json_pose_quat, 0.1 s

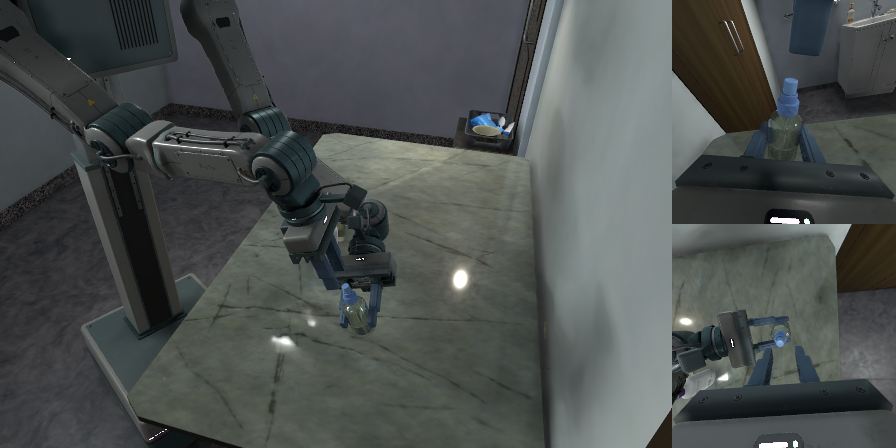R 791 44 278, 22 25 -94, 55 -83 -9, 31. L 820 73 175, 60 -73 -33, -80 -52 -31, 40. Camera 1232 -352 790, -61 55 -58, 67 74 0
{"right": {"position": [0.791, 0.044, 0.278], "rotation": [0.089, -0.947, -0.275, -0.141], "gripper": 0.031}, "left": {"position": [0.820, 0.073, 0.175], "rotation": [0.158, 0.670, -0.464, 0.558], "gripper": 0.040}}

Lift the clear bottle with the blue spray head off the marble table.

{"right": {"position": [0.793, 0.049, 0.280], "rotation": [0.090, -0.948, -0.272, -0.139]}, "left": {"rotation": [0.158, 0.670, -0.463, 0.558], "gripper": 0.030}}
